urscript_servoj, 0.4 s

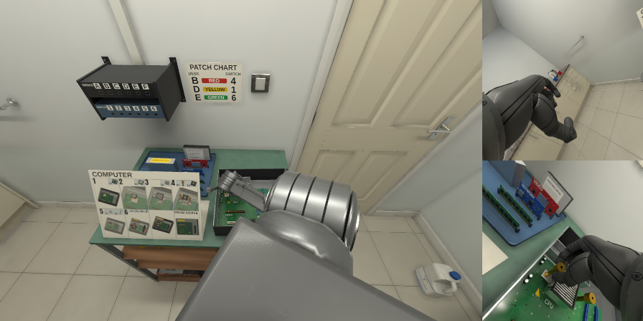R joints -13 24 12 98 -3 -63 53, 397 -460 82, 2 -1 -100, 60 -80 2, 14, tips 13 25 105, 20 52 105, 5 51 105, -8 33 48, -18 34 43. L joints 13 53 -8 126 29 -64 27, 530 301 377, 41 8 -91, -90 15 -40, 28, tips 13 -11 91, 13 -67 92, 5 -36 62, -8 -34 55, -18 -33 50. Torso joints 922. Base. Head -60 46. Camera 93 -69 773, 35 -61 -72, -87 -50 0
servoj([-0.2269, 0.4237, 0.2047, 1.7170, -0.0504, -1.1064, 0.9267]) # right
rq_move(210) # right
set_thumb([0.013, 0.025, 0.105]) # right
set_index([0.020, 0.052, 0.105]) # right
set_middle([0.005, 0.051, 0.105]) # right
set_ring([-0.008, 0.033, 0.048]) # right
set_little([-0.018, 0.034, 0.043]) # right
servoj([0.2256, 0.9311, -0.1406, 2.2054, 0.5097, -1.1230, 0.4626]) # left
rq_move(167) # left
set_thumb([0.013, -0.011, 0.091]) # left
set_index([0.013, -0.067, 0.092]) # left
set_middle([0.005, -0.036, 0.062]) # left
set_ring([-0.008, -0.034, 0.055]) # left
set_little([-0.018, -0.033, 0.050]) # left
set_torso([0.922])
set_base([0.000, 0.000, 0.0000])
set_head([-1.0508, 0.7985])

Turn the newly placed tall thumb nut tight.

servoj([-0.3735, 0.8951, -0.0043, 1.6240, 0.6827, -0.5845, 0.3290]) # right
rq_move(183) # right
set_thumb([0.013, 0.020, 0.105]) # right
set_index([0.020, 0.056, 0.105]) # right
set_middle([0.005, 0.055, 0.105]) # right
set_ring([-0.008, 0.033, 0.049]) # right
set_little([-0.018, 0.034, 0.044]) # right
servoj([0.2295, 0.9309, -0.1421, 2.2034, 0.5115, -1.1244, 0.4615]) # left
rq_move(165) # left
set_base([0.000, 0.000, 0.0001])
set_head([-1.0489, 0.7990])
